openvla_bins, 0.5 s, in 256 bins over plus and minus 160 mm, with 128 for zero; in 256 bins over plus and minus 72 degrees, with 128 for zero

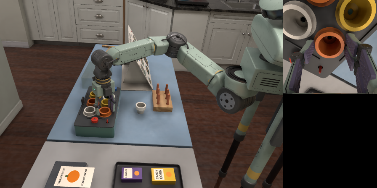R -169 69 1002, -5 83 55, 81 -29 51, 58. Base. Camera 710, 5 -83 -55

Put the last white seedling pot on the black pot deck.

174 96 139 128 125 126 143 128 128 128
